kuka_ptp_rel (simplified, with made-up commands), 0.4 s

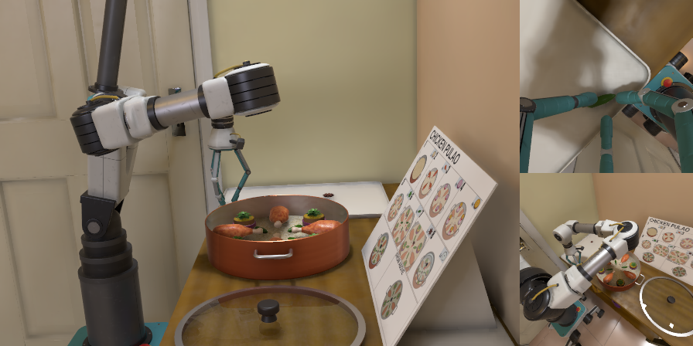R joints 117 19 -97 123 -80 80 93, 343 42 47, -3 1 -100, -99 -17 3, 26, tips 0 -19 199, 17 10 200, -17 10 200. Torso joints 173. Base. Camera 564 -1601 549, -7 96 -25, 100 6 -7

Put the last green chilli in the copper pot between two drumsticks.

PTP_REL {A1 0.42, A2 -0.91, A3 -0.66, A4 0.91, A5 -0.90, A6 -0.06, A7 6.29}
GRIP(27.0)
